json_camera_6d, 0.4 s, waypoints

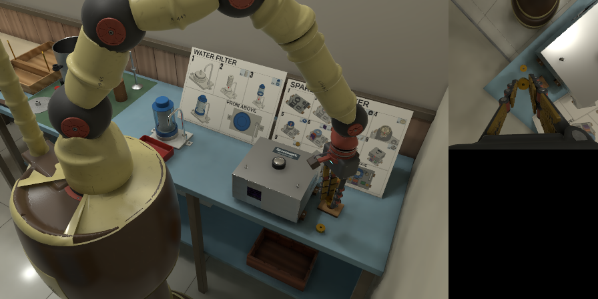R 304 136 1061, 4 74 67, -36 -61 70, 26. Base. Camera 969, -2 -74 -67
{"arm": {"position": [0.304, 0.136, 1.061], "rotation": [-0.930, 0.269, -0.249, -0.365, -0.611, 0.703], "gripper": 0.026}, "base": [0.000, 0.000, 0.000]}

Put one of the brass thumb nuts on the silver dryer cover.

{"arm": {"position": [0.250, 0.075, 1.063], "rotation": [-0.690, 0.498, -0.526, -0.723, -0.448, 0.525], "gripper": 0.016}, "base": [0.000, 0.000, 0.000]}
